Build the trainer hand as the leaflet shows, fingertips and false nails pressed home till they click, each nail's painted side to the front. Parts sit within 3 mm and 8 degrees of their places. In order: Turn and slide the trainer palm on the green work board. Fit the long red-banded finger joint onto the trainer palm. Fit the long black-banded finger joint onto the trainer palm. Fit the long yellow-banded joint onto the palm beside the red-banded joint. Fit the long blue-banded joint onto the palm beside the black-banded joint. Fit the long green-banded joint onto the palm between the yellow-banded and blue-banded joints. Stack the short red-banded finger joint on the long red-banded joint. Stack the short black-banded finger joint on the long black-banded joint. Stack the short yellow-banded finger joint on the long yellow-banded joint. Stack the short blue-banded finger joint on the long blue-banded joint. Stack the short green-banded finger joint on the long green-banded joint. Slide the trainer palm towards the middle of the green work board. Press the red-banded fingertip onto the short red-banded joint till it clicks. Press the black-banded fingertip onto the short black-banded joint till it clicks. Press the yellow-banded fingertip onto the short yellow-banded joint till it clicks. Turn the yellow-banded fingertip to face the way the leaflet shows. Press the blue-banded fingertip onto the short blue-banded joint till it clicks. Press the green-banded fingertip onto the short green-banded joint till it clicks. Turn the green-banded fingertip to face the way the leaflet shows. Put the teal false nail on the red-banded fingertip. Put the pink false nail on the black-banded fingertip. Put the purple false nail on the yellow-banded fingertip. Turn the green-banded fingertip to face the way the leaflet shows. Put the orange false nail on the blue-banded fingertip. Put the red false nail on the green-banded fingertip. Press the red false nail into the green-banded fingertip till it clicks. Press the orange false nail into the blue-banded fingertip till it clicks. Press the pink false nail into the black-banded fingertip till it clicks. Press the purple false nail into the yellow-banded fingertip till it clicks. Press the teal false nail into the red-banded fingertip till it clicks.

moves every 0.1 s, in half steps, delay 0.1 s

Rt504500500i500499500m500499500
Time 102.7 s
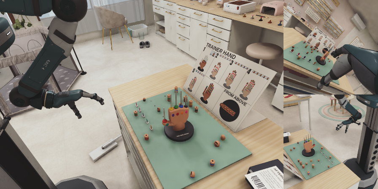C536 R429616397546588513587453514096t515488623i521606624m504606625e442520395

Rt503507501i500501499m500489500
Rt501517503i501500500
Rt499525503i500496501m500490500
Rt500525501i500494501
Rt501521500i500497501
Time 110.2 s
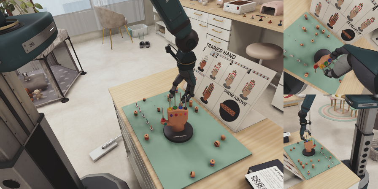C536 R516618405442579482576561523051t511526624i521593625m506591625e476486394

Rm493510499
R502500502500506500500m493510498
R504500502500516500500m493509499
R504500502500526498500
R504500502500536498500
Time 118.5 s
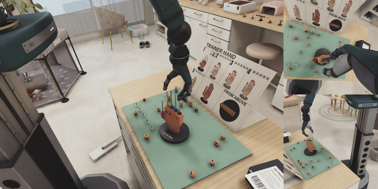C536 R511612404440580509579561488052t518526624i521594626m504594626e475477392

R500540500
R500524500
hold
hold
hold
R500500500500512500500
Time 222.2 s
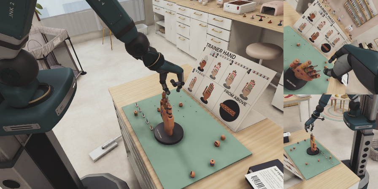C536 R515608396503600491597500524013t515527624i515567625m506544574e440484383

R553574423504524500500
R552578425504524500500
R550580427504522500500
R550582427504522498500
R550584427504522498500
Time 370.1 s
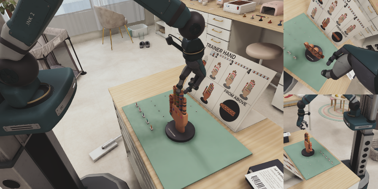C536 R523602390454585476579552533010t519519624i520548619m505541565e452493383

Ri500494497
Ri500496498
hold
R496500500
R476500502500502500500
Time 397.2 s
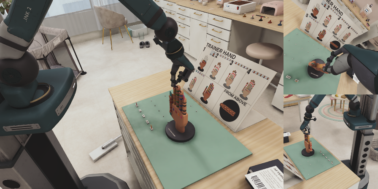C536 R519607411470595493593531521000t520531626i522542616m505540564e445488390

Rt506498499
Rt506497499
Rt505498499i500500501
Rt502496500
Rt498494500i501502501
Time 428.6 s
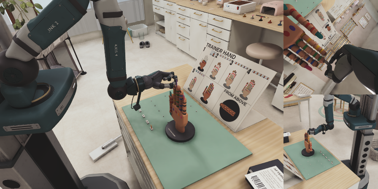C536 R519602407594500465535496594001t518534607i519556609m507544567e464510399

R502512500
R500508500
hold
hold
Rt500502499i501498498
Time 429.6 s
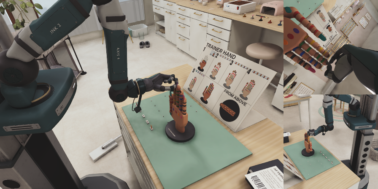C536 R519604407594500465535496594005t518531607i518558608m507544567e465512399

Rm500499504
Ri500503499m500500505
Rm500500505
hold
R498500500
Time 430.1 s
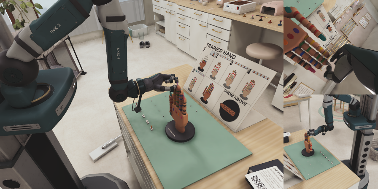C536 R519604407594500465535496594008t518530607i518564608m507544574e465512399

R488498503500498500500
R479496508
R469484511500496500500
R463472513500494500500
R461464514500494500500
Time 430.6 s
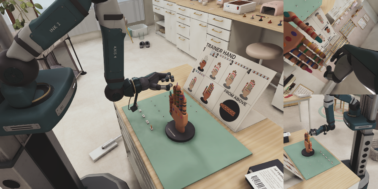C536 R513601409595500468532496595008t518530607i518564608m507544574e462509401

R467468511500494500500
R481480508
hold
hold
hold
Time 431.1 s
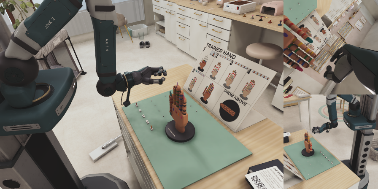C536 R509596411595500470530496595008t518530607i518564608m507544574e459505402

Rt502501502i501498501m499500498
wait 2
Rt502501502i501498501m499500498
Rt502501502m500500498
Rt502501502m500500498
Rt502501502i501498501m500500498
Rt502501502
Rt502501502m500499498
Rt502501502i501498501
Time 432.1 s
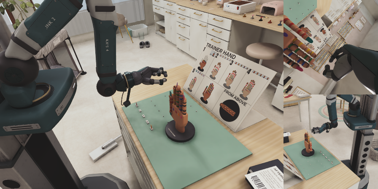C536 R509596411595500470530496595004t523533612i520560610m505543569e459505402

Rt501500502
Rt501499502m500499499
R502496500t502497503i501497501m500499498
R512484501496500502500t501497503m500499498
R524474504493502509500t501497503m500499498
R536476503482502520500t501496503i500497501m500499498
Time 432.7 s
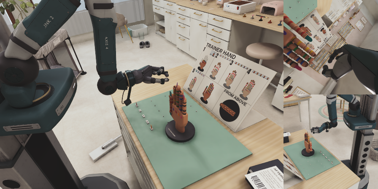C536 R512594411595502470530500595004t525530617i522556612m505542566e455500400

R544484502471500533500m500499498
R542490502462498546500t501497502
R530494501457494554500i499498500m500499499
R514500499453490558500t500498501i499498500
R502504498453486560500t500499501i500497500
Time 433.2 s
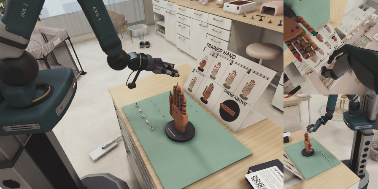C536 R520593411591527468519542589006t526526619i521553613m506540564e435482392

R494506499455482562500t500499501
R492506501457480562500t500499501i500497500
R492506499460478564500
R494506499464476565500t499499501i499498500
R494506499466474565500i500497500
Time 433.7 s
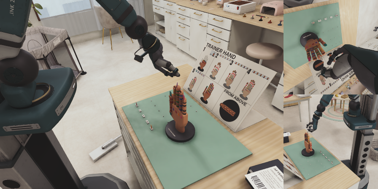C536 R518595411573560468471570566005t526524621i521549613m506540564e431480391

R494504497470472567500t499500501
R496502496472472567500t499500501i500497500
R498504496476472566500t498499501
R498504496481474562500t498498501i499498500
R498506496487480553500t498497502i500497500
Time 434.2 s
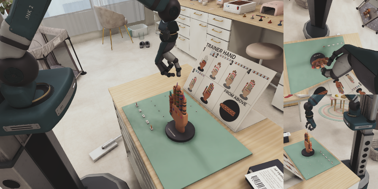C536 R516596410539585466422551536005t524523622i521546613m506540564e447491396

R498510498491486539500t498497502
R500516500494492525500t498498502i500497500
R500512500497496512500t498498501
R498506500i499498500
Ri500498500
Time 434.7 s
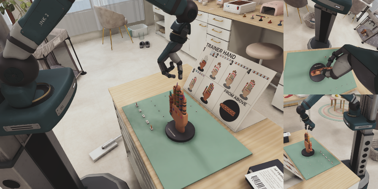C536 R515598409524590465411535528006t521519625i520542613m506540564e455499399

Rt499499500i499497500
Ri500498500
hold
Ri501501501
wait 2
Ri500501501
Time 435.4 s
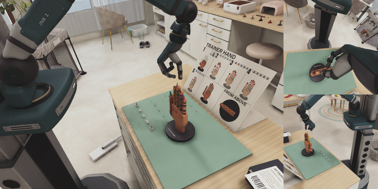C536 R515598409524590465411535528007t520519625i521540614m506540564e455499399

hold
hold
Ri500501501
hold
hold
Ri500501501
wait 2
R500514502i500501501
R502528502
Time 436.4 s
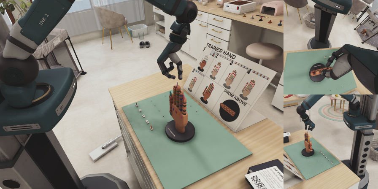C536 R515598409524590465411535528007t520519625i521542616m506540564e455499399

R504532500
R504524500i500501501
R502514500
R502504500500500500500
Ri500501501
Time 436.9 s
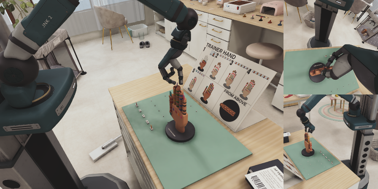C536 R515604410524590464411535528008t520519625i521544618m506540564e458502399

hold
hold
Rt498503501i499498498
Rt497502501
Rt498502501
Rt499503501i500498499
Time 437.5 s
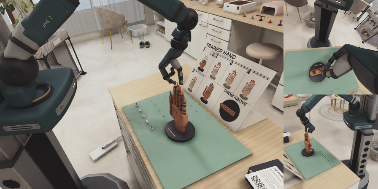C536 R515604410524590464411535528006t518521626i520543617m506540564e458502399

Rt500504500
Rt500505500
Rt501506500
hold
Rt501505500
Rt501506500
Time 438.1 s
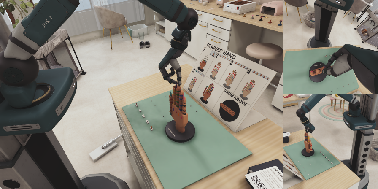C536 R515604410524590464411535528000t519527626i520541616m506540564e458502399

Rt501507499
Rt501508499
Rt501508499i500501500
hold
Rt501508498
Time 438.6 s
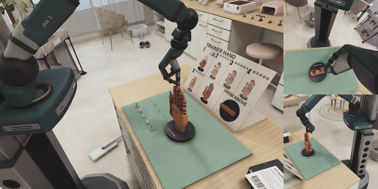C536 R516604410524590464411535528000t519532626i520543617m506540564e457502399

R498496498t502509498i500498499
R498488498i500496498
R500474498t502509498
R500466500500502500500
R500470502498510496500
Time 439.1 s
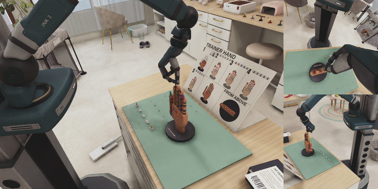C536 R515600410524590464411535528000t520534626i520544617m506540564e456500399

R499480506495520490500
R499490508490536483500
R499498510490550479500
R501504512490560475500
R503504512492566473500
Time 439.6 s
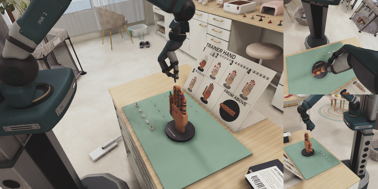C536 R515597411523584452428548550000t520534626i520544617m506540564e452497399

R505504510496570472500
R507502507498572472500
R507502505502572474500
R506500503504572476500
R508498503506572477500
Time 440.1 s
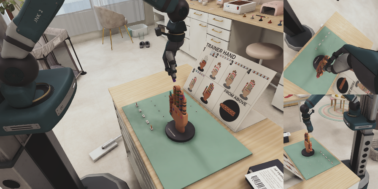C536 R516597413506579439484561578000t520534626i520544617m506540564e449493398

R508498501508572479500
R508498499510572481500
R508498497514572481500
R506496495516572480500
R503496494519572482500
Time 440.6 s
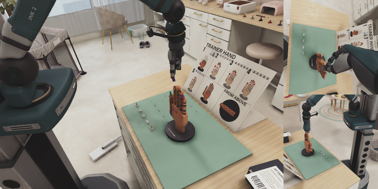C536 R517597414484585451545551573000t520534626i520544617m506540564e445488394

R503494494520570482500
R501496492521566484500
R499498492519554486500
R499504494515540491500
R500518496510524495500
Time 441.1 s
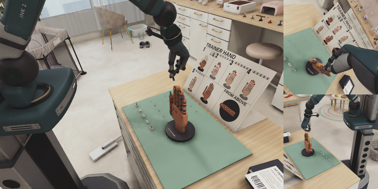C536 R517597413475595478585532542000t520534626i520544617m506540564e439484390

R500530498506512497500
R500524498502504498500
R500510498
R500500498500500500500
hold
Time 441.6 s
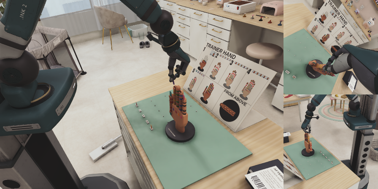C536 R517601413476596484589529536000t520534626i520544617m506540564e441485391

hold
hold
R500500500
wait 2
R499502512500498500500
R498504522500496500500
R498510522500496500500
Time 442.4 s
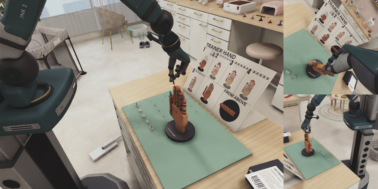C536 R517601414476596484588529537000t520534626i520544617m506540564e441486392

R499518516500496500500
R501522508
R502522502
R502514498
R501504494500502500500
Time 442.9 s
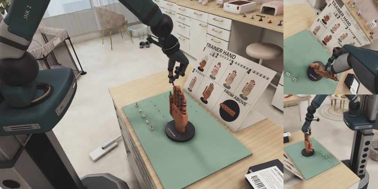C536 R517606417476596483588529539000t520534626i520544617m506540564e444488393

R503500492
R503500492500502500500
R503500494500502500500
R503500494
hold
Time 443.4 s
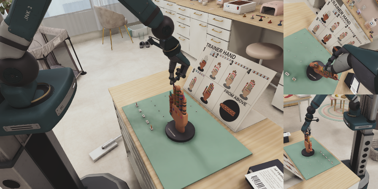C536 R518606415476596484588529537000t521534626i521544617m506540564e444488392

hold
hold
R498490500
R498480502
R498474498
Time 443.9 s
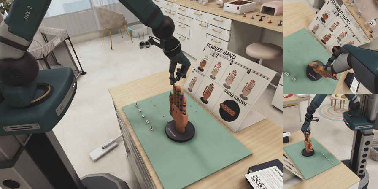C536 R518605415476596484588529537000t521534626i521544617m506540564e443487392

R499474492
R502482482498500500500
R502492476498500502500
R502498482
hold
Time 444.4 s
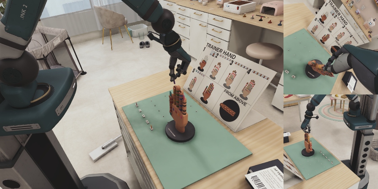C536 R518601411475595483588530537000t521534626i521544617m506540564e441485390

hold
hold
hold
R496506502498494500500
R495512507496488502500
R499514506496490502500
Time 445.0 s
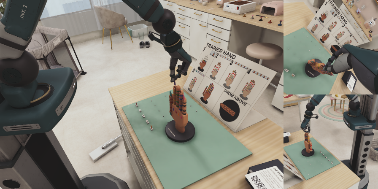C536 R518602411475595481587531539000t521534626i521544617m506540564e442486391

R504512504
R504508502
hold
hold
R500502500
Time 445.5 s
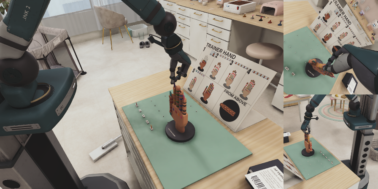C536 R518604412475594479585532541000t521533626i521544617m506540564e444487391

R500506500
R500508500
R500506502
R500506502
R500506500
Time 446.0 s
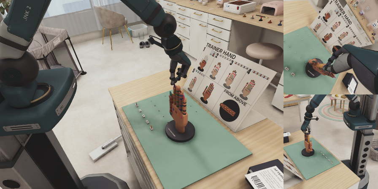C536 R518605412475595479585532541000t521533626i521544617m506540564e444488392

hold
hold
hold
R502500498
hold
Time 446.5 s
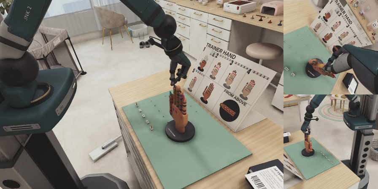C536 R518606412475595479585532541000t521533626i520544617m506540564e445488391

R502502496
R502502496
R502504496
R502502496500502498500
hold
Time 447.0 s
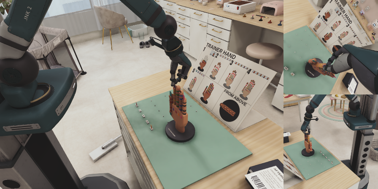C536 R519606411475595479586532541000t521533626i520544617m506540564e445488391

R500502498500500500500
hold
hold
Rt503498499i500499500
Rt506498499
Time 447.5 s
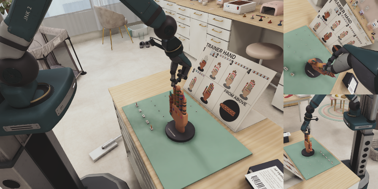C536 R519606411475595479586531541000t521533626i520544617m506540564e445488391

Rt506498499
Rt506496499
Rt502494500
Rt498493501
Rt495493501
